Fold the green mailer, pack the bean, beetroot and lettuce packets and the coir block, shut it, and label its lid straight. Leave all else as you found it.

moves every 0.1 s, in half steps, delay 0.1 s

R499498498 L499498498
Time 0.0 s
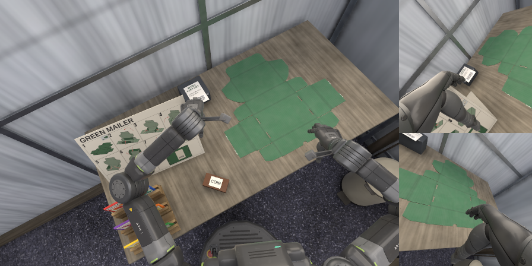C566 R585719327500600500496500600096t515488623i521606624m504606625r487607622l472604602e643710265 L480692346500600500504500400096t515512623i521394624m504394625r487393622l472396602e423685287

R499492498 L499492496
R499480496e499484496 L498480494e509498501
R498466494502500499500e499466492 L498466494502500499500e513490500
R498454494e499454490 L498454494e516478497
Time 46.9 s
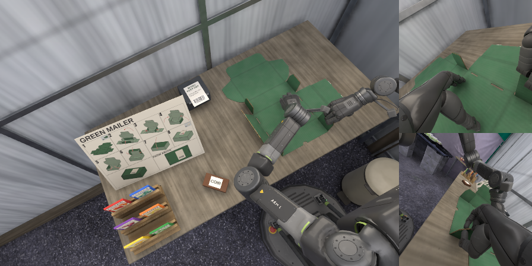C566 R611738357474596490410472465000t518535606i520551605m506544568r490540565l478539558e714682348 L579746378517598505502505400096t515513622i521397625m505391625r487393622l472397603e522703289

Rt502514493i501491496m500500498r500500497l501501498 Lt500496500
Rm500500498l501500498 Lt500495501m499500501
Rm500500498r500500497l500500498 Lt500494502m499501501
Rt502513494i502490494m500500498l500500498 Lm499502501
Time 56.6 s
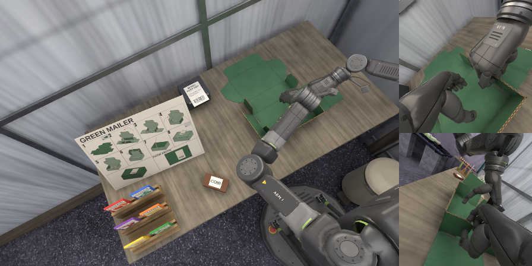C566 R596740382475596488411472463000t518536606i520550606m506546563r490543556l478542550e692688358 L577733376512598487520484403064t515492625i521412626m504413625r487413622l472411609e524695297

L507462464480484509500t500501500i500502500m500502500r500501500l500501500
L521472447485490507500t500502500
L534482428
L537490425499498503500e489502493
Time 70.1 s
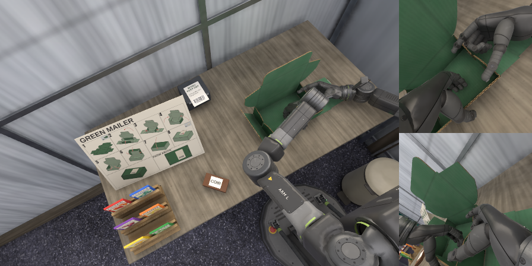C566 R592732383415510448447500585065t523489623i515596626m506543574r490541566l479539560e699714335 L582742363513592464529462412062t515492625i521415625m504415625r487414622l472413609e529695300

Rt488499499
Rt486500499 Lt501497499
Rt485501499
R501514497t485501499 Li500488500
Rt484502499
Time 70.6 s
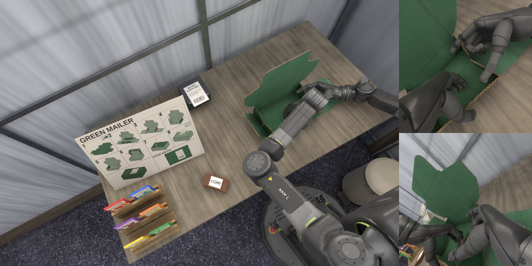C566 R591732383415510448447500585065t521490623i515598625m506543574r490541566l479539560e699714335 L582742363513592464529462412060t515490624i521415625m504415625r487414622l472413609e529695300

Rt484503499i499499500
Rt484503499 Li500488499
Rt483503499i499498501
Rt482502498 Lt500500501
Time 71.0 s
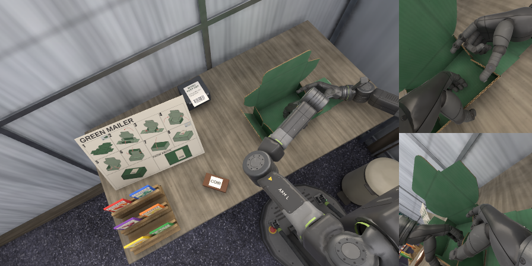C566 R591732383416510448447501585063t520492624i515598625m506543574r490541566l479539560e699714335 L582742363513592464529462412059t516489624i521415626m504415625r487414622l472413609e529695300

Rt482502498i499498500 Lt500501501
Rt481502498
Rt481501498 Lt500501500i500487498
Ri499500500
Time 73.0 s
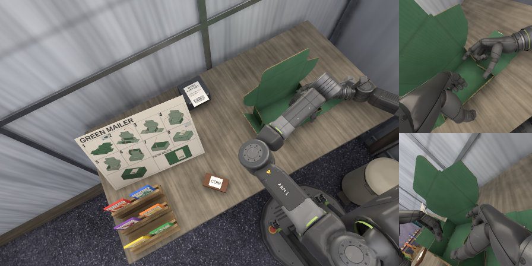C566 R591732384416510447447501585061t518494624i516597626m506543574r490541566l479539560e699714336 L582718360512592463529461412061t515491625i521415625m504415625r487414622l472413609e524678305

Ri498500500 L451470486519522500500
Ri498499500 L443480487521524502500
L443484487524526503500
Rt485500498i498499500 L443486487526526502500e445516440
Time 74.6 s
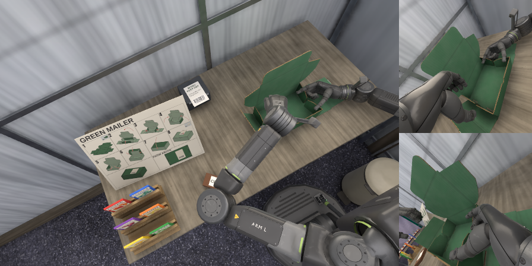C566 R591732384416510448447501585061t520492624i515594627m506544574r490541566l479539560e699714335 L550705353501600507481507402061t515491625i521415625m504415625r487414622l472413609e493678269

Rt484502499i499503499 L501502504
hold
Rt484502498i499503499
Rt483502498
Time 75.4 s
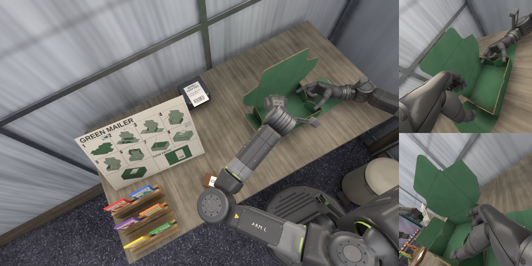C566 R591732383416510447447501585062t518494624i516599625m506543574r490541566l479539560e699714335 L550705354501600507481507402061t515491625i521415625m504415625r487414622l472413609e494678270

Rt484501498i498500500
Ri498499500
hold
Ri498498500
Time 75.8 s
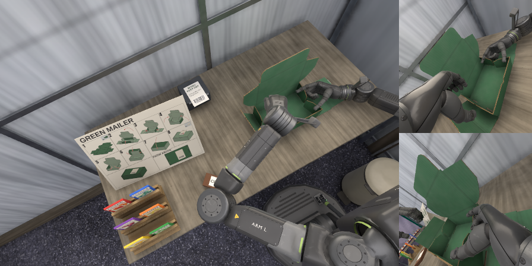C566 R591732383416510447447501585062t518494624i516599625m506543574r490541566l479539560e699714335 L550705354501600507481507402061t515491625i521415625m504415625r487414622l472413609e494678270

Rm500501500
hold
Rt485500498
Ri498499500
hold
L498498501502502499500
L484498495508510498500
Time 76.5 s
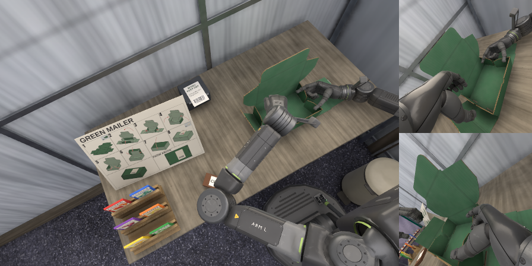C566 R591732383416510448447501585062t518494624i516597626m506544574r490541566l479539560e699714336 L550705354501600507481507402061t515491625i521415625m504415625r487414622l472413609e494678270

Rt486500499i498499500 L467498488515520493500
Rm500499500 L455498483520526491500
L454500481520526491500
Ri497499500 L450502482520528491500
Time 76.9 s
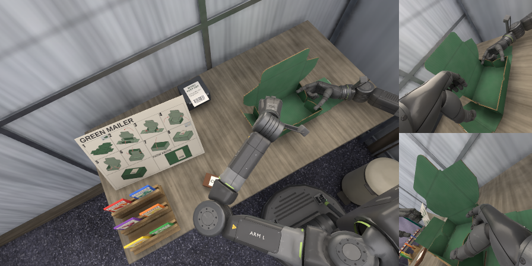C566 R591732383416511448447501585062t519493624i516597626m506544574r490541566l479539560e699714336 L545705352506599516469517406061t515491625i521415625m504415625r487414622l472413609e490679259

L449504485518528492500
L443510487517528493500
L437516487512530492500
Rt484501498i498499500 L433520486510532493500
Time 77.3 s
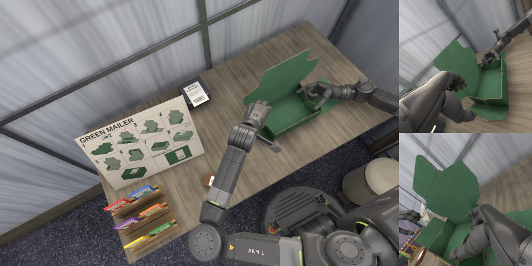C566 R591732383416511448447501585062t519493624i515597626m506543574r490541566l479539560e699714335 L535706348516595526453531417061t515491625i521415625m504415625r487414622l472413609e487678245

L434520485510532493500
Rt484501498 L434522485510534491500
L434522485510534491500
Ri499500499 L442526489510532493500
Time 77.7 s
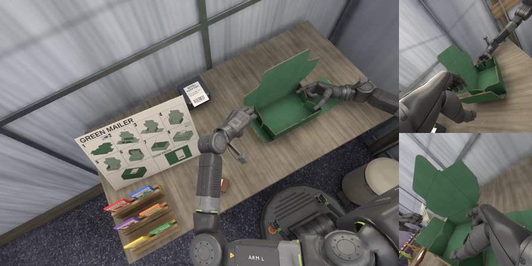C566 R591732383416511448447501585061t518494624i515597626m506543574r490541566l479539560e699714336 L519710345530591528436541435061t515491625i521415625m504415625r487414622l472413609e489684242

L447536492510530493500e510520530
L465556501508526491500
Ri498500500 L484570509506520494500
Ri498498501 L519554519504510494500
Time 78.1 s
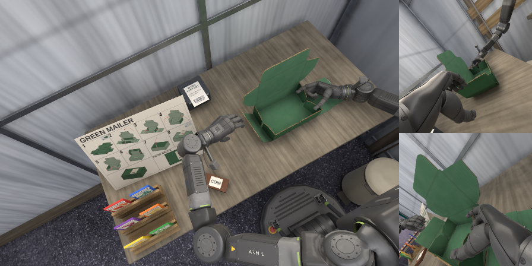C566 R591732383416511448447501585061t518494624i515596625m506543574r490541566l479539560e699714336 L510718343540587528428549450061t515491625i521415625m504415625r487414622l472413609e491688247

Rt485500499m500501500 L545522530504504494500
Ri499499500 L561502533504500492500
Rt486501499 L563500532504500492500
L563500532506500492500e512516517
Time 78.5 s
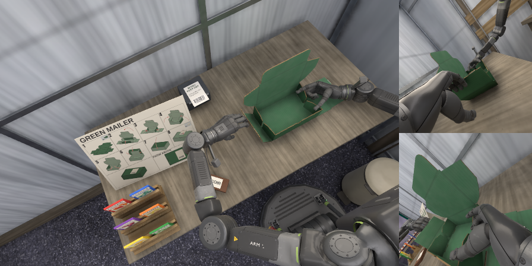C566 R591732383416511448447501585062t519492624i515595626m506544574r490541566l479539560e699714336 L518725348546584529429554456061t515491625i521415625m504415625r487414622l472413609e494694253

Rt484502498 L563500534506500492500
Ri498500500 L561500533504498494500
L563500532501500497500
Rt485501499 L560504531497500503500
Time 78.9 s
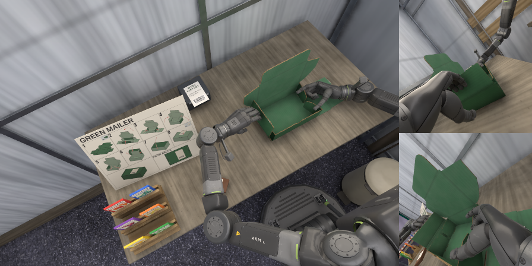C566 R591732383416510448447501585061t519494624i516596626m506544574r490541566l479539560e699714336 L532725356550580532432560457061t515491625i521415625m504415625r487414622l472413609e498698258

Rt485501499 L555506529494500508500
L545512523494500513500
L540514521490500516500e502484527
Ri498500500 L535520518488502521500e500476532
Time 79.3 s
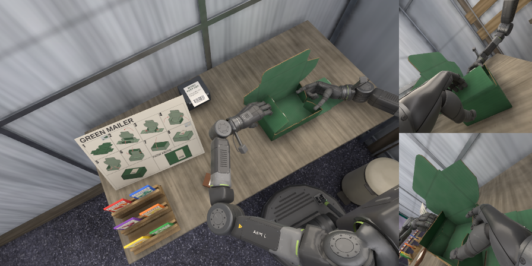C566 R591732383416511448447501585061t519493624i516596626m506544574r490541566l479539560e699714335 L543727361545585528428553455060t515491625i521416625m504416625r487414622l472413609e500698264

Rt484501498 L526520517485504526500
L519522515482508529500
L511518515483510531500m500498500
Rt484500498 L507518515483514531500
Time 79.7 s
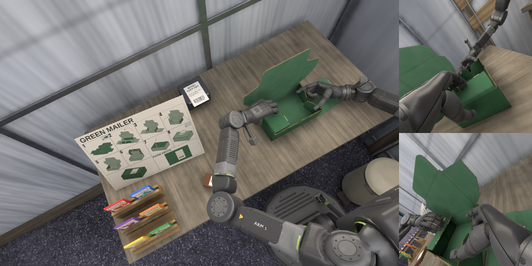C566 R591732383416510448447501585061t519494624i516597626m506544574r490541566l479539560e699714335 L547730363532593519420537453060t515491625i521415625m504416625r487414622l472413609e500693270

Ri498500499 L502518512484516530500
L499516511487516531500
Ri498501499 L497514509488516529500
L497510505492512520500m499501501
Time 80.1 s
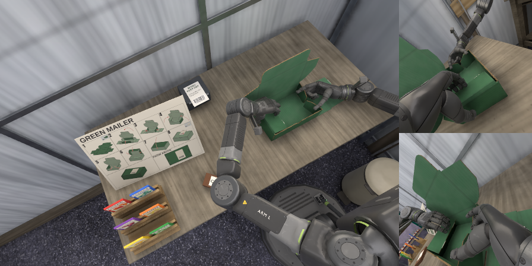C566 R591732383416510447447501585061t518494624i516596626m506544574r490541566l479539560e699714335 L547735366509599505409510461061t515491625i521415625m504414625r487414622l472413609e505686283

Ri498500500m500499500
Li500501500m500501500
Ri498499500
hold
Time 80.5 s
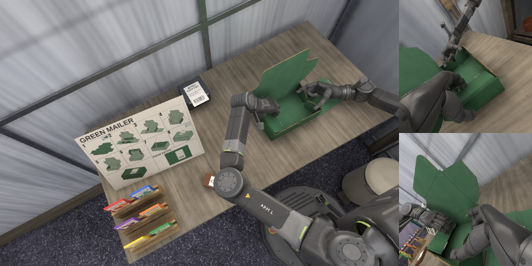C566 R591732383416510448447501585061t518494624i516596626m506543574r490541566l479539560e699714335 L547736366504600502407504464061t515491625i521415625m503414626r487414622l472413609e505685285

Rt485500498 Lm500501500
hold
Li501501501
Ri498499501 L498500501m500502500
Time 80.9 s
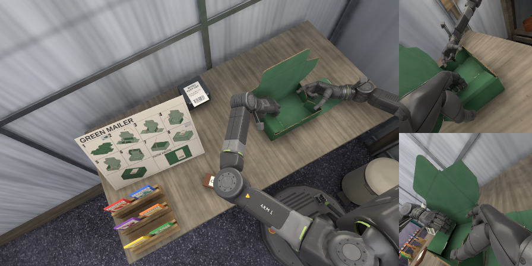C566 R591732383416510448447501585060t519494623i516595626m506543574r490541566l479539560e699714335 L547736366504600502407504464061t515491625i521415625m504415625r487414622l472413609e505685285

Rt486500499
Ri498498500 Lm501500500
Ri498498500 Lm500499500
Ri498501499 Li499500500
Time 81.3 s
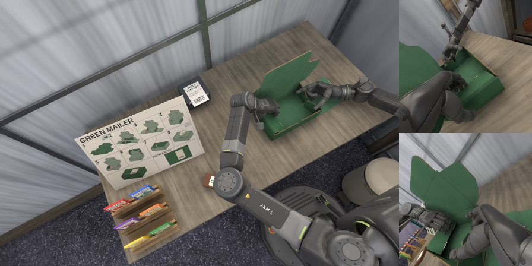C566 R591732384416510448447501585060t520493624i515594627m506543574r490541566l479539560e699714335 L546736366504600502407504464060t515491625i522415626m504416625r487414622l472413609e505685285

Ri498504499
Ri498504499 L500500500
Ri498504499 Li500501499
Ri498503499
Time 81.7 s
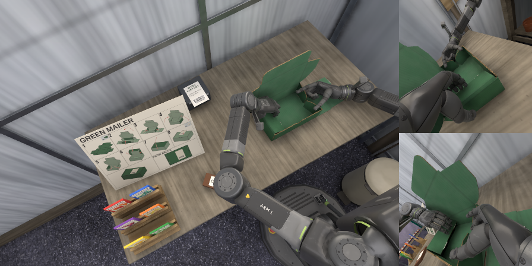C566 R591732383416510448447501585062t520493624i515598626m506543574r490541566l479539560e699714335 L547736366504600502407504464061t515491625i521415626m504415625r487414622l472413609e505685285

Rt484501499m500501500 Lt500499500i500499500m500502500r500502500l500501500
Ri498503499 L497502499t500496500m500505500r500505500l500504500
Ri499503498 L495506497499498503500m500501500l500504500
Rt484501498 L491510497t500496500m500499500r500505500l500504500
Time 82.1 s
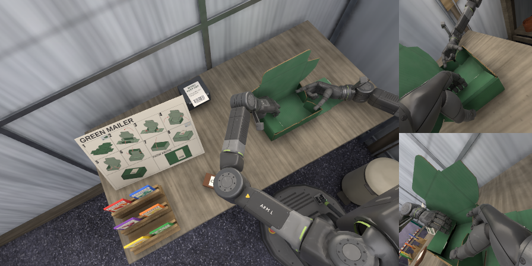C566 R591732383416510447447501585064t519493624i515601625m506544574r490541566l479539560e699714335 L546736366504600502407504464058t515489625i521414626m504417625r487417622l472416610e505685285

Rt483501498i498502499 L491510497t500496500i500499500r500505500l500504500
Ri498504498 L491510497t500496500r500505500l500504500
Ri499506497 L493508498t500496500r500505500l500504500
Ri498506497m500499500 L493508498499498503500t500496500r500499500l500504500
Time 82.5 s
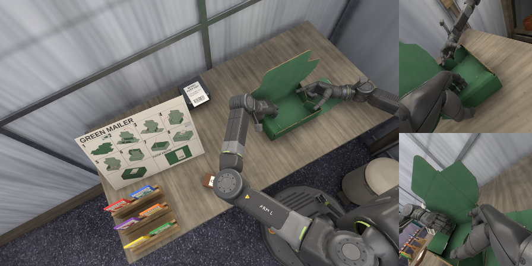C566 R591732383416510448447501585063t519494624i515601625m506544574r490541566l479539560e699714335 L545738365503600501407503463055t515484625i521413626m504415625r487422622l472421610e505686284

Ri498507497 L492508496t500496500i500499500r500499500l500504500
Rt484500498 L491510497t500496500l500504500
Ri498507497 L491510497t500496500l500504500
Ri498507497 L493508498501498502500t500496500i500499500l500504500
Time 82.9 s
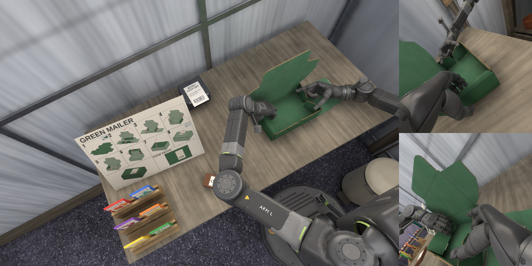C566 R591732383416510448447501585063t519494624i515603625m506543574r490541566l479539560e699714335 L543740365502600501407502463051t515480625i521413626m504415625r487421622l472425610e505686283

Ri498507497m500501500 L492508496t500496500l500505500
Rt485500498 L492510496498498501500t500496500l500505500
Rt486500498 L491510499498498501500t500496500i500499500l500505500
Rt487500499 L493510498t500496500l501500500
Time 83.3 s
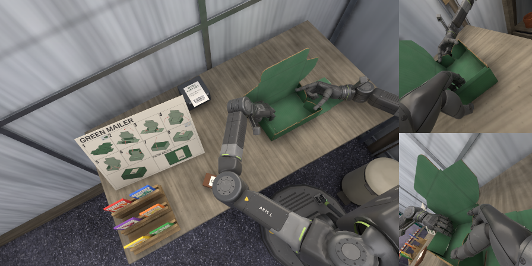C566 R591732383416510447447501585066t518495624i516607623m506544574r490541566l479539560e699714335 L542742364501600501408501462046t515475625i521412626m504415625r487421622l472430610e504687282

Rt486499498 L493508498t500496500
Rt488499498 L493506498498498501500t500496500i500499500
Lt500496500
Rt491499499m500499500 Ll499500500
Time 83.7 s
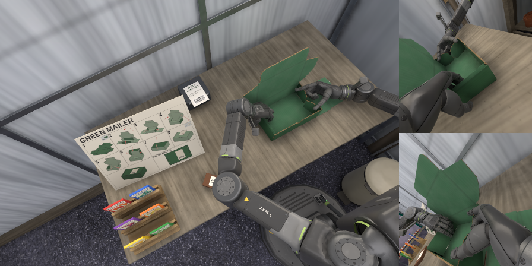C566 R591732383416511447447500585066t518494624i516607623m506544574r490541566l479539560e699714335 L541743363500600500408501461043t515470625i521411626m504415625r487422622l473428610e504687282

Rt494499499i497502498 L498502501500500500500t500497500i500499500
Rt492499499 Lt500497500
Rt497499499 Lt499497500
Rt493500499i496503498 Lt499497500i500499500l500501500
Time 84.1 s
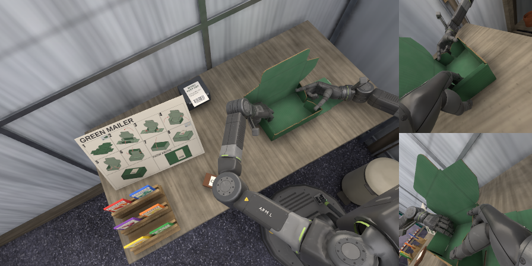C566 R591732383416511448447500585066t520493624i516605624m506543574r490541566l479539560e699715335 L541743363500600500408500461039t516467625i521410626m504415625r487421622l472428610e504687282

Rt498499499 Lt500497500
Rt492500499 Lt500497500i500499500
Lt500496500i500499500
Rt491501500m499501501 L500500500i500499500
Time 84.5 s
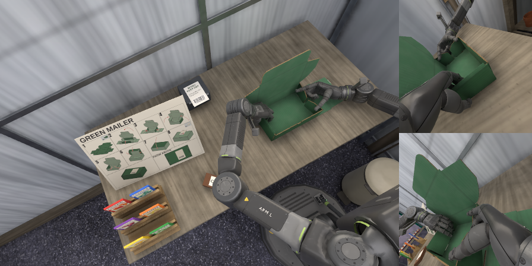C566 R591733383415511448447499585067t521491623i516604624m506543574r490541566l479539560e699715335 L541743363500600500408500461036t515463625i521409626m504415625r487421622l472427610e504687282

Ri496505498 Lt500496500i500499500
Rt493502500i495505497 Lt500496500i500499500
Li500499500r500496500l500497500
Rt493502500 Lt501491497i500504500m500503500l500487500
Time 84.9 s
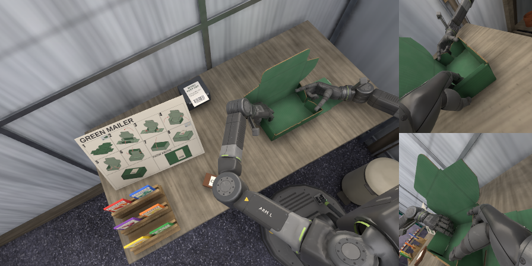C566 R591732383416511447447499585069t520491623i516606624m505544575r490541566l479539560e699715335 L541743363500600500408500461032t515459625i521408626m504415625r487421622l472427610e504687282

Rm500500499 Lt502481491i499510500m500506499r500496500
Rm501500499 Lt504472485i499516500m500509499r500500499
Lm500509498r500502500l500499500
Rm501499499 Lt503477489i500511499m500510498r500504500
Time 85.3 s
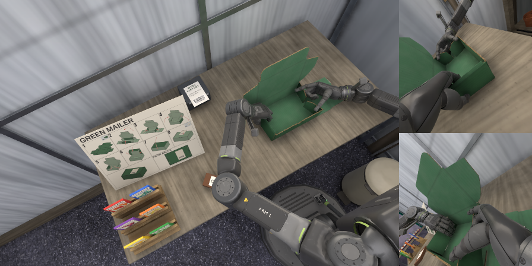C566 R591732383416511447447499585071t519490623i516608623m506544575r490541566l479539560e699715335 L540743363500600500408500461016t515449621i520418626m504419625r487418621l472415610e504687282

Ri495501499 Lt503479491i500511499m500510498r500504500
Ri495500499 Lm500510498r500504500
Ri495499499 Lt503479490r500504500
Ri495497500 Lt503478489
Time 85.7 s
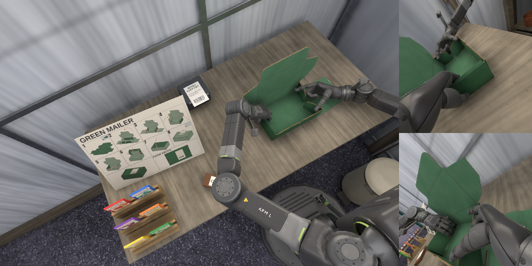C566 R591732383416511447447499585070t519490623i516607623m506543574r490541566l479539560e699715335 L540743363500600500408500461013t515448622i521420626m504421625r487422621l472416610e504688282

Ri495496500 Lr500501500
Ri495495501m500500501 Lr500499500
Ri495494501
Ri495493502
Ri495493501 Lr500501500
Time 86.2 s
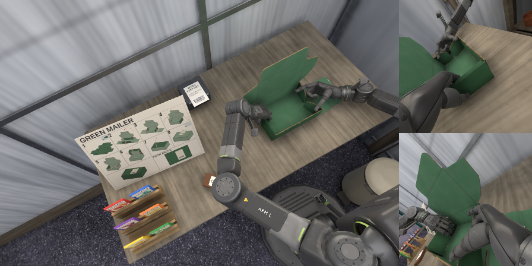C566 R591732383416511448447499585068t519490623i516603624m507543574r490541566l479539560e699715335 L540743363500600500408500461012t515448623i521420626m504422625r487422622l472416610e504687282

Ri495492501 Lr500502500
Ri495492501
Ri496493501m499501500 Lr501500500
Ri496493501 Lr500499500
Ri496493501
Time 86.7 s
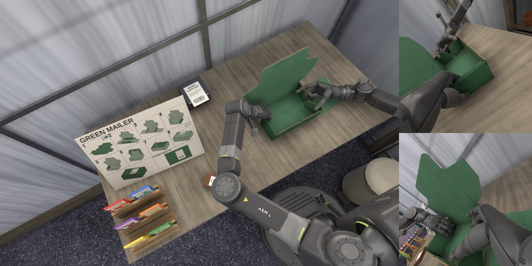C566 R591732384415511448447499585065t520490623i515597626m506544574r490541566l479539560e699715335 L540743363500600500408500461012t515448623i521420626m504422625r488422622l472416610e504687282

Lt502479489r500501500
hold
Rt493502500
Rt494501500 Li500509498
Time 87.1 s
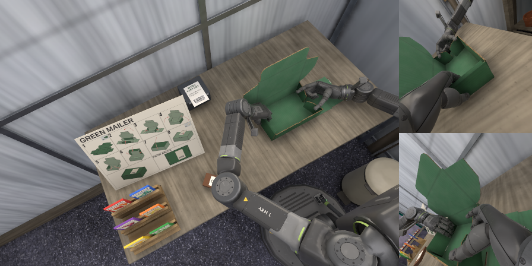C566 R591732384415511448447499585063t521492623i515595626m506544574r490541566l479539560e699715335 L540743363500600500408500461012t515448623i521420626m504422625r488422622l472416610e504687282

Rm501500501
Rt490500499i496496500
Ri496497500
hold
Rt490500500 Lt503480490
Rt489500500i497497500
hold
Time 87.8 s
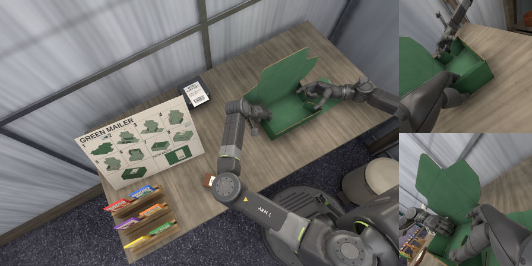C566 R591732384415511448447499585062t521492623i515595626m507544575r490541566l479539560e699715335 L540743363500600500408500461012t515448623i521421625m504422625r488422622l472416610e504687282

Rt488501499i497498500
hold
Rm499500500
hold
Rt488500500m499500499
hold
Ri498497500m500500499
hold
Rt488502499i498498500
R504510492t487503500i497498501m501500500 Lm501508498
R504492492
